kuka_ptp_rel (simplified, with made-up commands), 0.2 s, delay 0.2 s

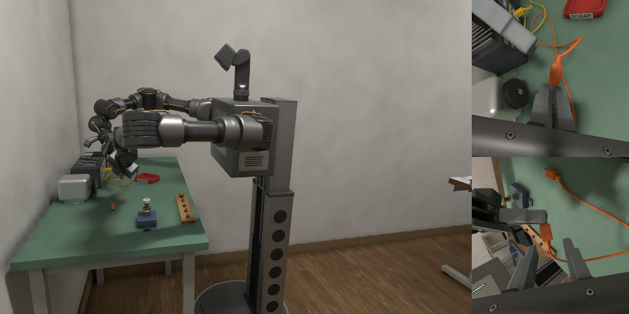R joints 100 30 -108 80 -56 57 122, 529 -132 997, -42 63 -65, 34 -56 -76, 36. L joints 96 20 -107 106 -27 -6 -132, 526 -68 963, 18 -72 -67, -75 34 -57, 7. Torso joints 704. Base. Camera 434 1203 1362, -29 -93 -25, -96 28 5

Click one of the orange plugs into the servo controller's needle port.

R: PTP_REL {A1 -0.01, A2 -0.22, A3 -0.02, A4 -0.18, A5 0.00, A6 0.01, A7 0.08}
L: PTP_REL {A1 -0.06, A2 0.20, A3 -0.02, A4 0.00, A5 0.10, A6 0.13, A7 -0.15}
L: GRIP(0.0)
